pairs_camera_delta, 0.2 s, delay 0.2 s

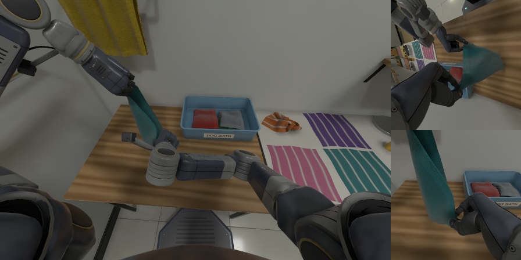R -152 58 519, -52 34 78, 36 -75 56, 0, tips 16 39 124, 17 56 125, 6 45 63, -10 43 56, -22 42 51. L -229 -140 438, 3 -9 100, -67 -74 -5, 0, tips 18 -38 123, 16 -54 124, 7 -45 63, -10 -43 56, -22 -41 51. Base. Head 0 52. Camera 615, 0 -61 -79

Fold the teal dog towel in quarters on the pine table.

R: position x=+10 y=-4 z=-11 rotation rx=-1.5 ry=+4.7 rz=-3.1 thumb thumb_x=+0 thumb_y=+12 thumb_z=-4 index index_x=+1 index_y=-12 index_z=-4 middle middle_x=+0 middle_y=+0 middle_z=+0 ring ring_x=+0 ring_y=+0 ring_z=+0 little little_x=+1 little_y=-1 little_z=+1 | L: position x=-7 y=-7 z=+20 rotation rx=-5.0 ry=-3.3 rz=-13.6 thumb thumb_x=-2 thumb_y=-8 thumb_z=-3 index index_x=+1 index_y=+8 index_z=-3 middle middle_x=+0 middle_y=+0 middle_z=+0 ring ring_x=+0 ring_y=+0 ring_z=+0 little little_x=+0 little_y=+0 little_z=+0 | base forward=+0 left=+0 turn_left=+0.0
